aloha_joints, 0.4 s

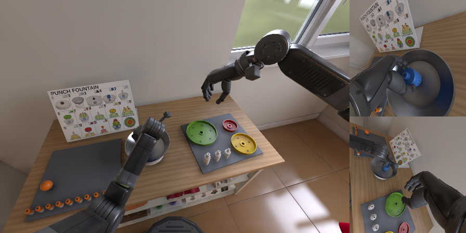R joints 85 48 -68 101 95 -71 -8, 475 -141 1132, 0 1 -100, 50 87 0, 23, tips 15 28 124, 21 65 125, 4 66 125, -12 66 121, -27 68 109. L joints 22 -1 -26 95 -26 -102 70, 482 140 861, 4 -5 -100, -61 -79 2, 48, tips 14 -16 124, 24 -79 125, 6 -80 125, -10 -43 56, -22 -42 51. Torso joints 365. Base. Head 0 46. Camera 75 -1 1458, 69 0 -72, 0 -100 0
[0.381, -0.009, -0.454, 1.664, -0.454, -1.782, 1.228, 0.50, 0.014, -0.016, 0.124, 0.024, -0.079, 0.125, 0.006, -0.080, 0.125, -0.010, -0.043, 0.056, -0.022, -0.042, 0.051, 1.482, 0.838, -1.186, 1.765, 1.656, -1.247, -0.135, 0.23, 0.015, 0.028, 0.124, 0.021, 0.065, 0.125, 0.004, 0.066, 0.125, -0.012, 0.066, 0.121, -0.027, 0.068, 0.109, 0.365, 0.000, 0.000, 0.000, 0.001, 0.800]

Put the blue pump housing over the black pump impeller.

[0.369, -0.008, -0.454, 1.645, -0.455, -1.754, 1.241, 0.35, 0.016, -0.036, 0.120, 0.023, -0.068, 0.124, 0.006, -0.069, 0.123, -0.010, -0.043, 0.056, -0.022, -0.042, 0.050, 1.482, 0.836, -1.186, 1.764, 1.656, -1.248, -0.134, 0.24, 0.015, 0.028, 0.124, 0.021, 0.065, 0.126, 0.004, 0.065, 0.125, -0.012, 0.066, 0.121, -0.028, 0.068, 0.109, 0.365, 0.000, 0.000, 0.000, 0.001, 0.800]
